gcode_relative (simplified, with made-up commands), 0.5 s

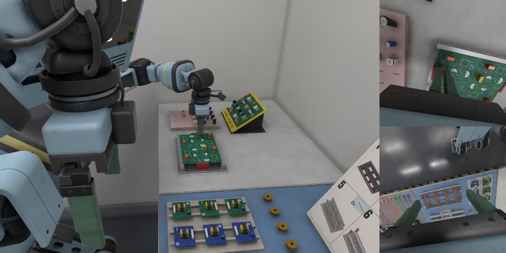R 317 -385 347, 0 0 -100, 0 100 0, 110. L 528 298 52, 1 0 -100, 0 -100 0, 7. Base. Camera 392 -643 570, 9 88 -47, 100 -10 1

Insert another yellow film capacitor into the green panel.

T2 G91 G1 X-2.0 Y0.5 Z-0.5 A0.0 B0.0 C0.0 S0.0
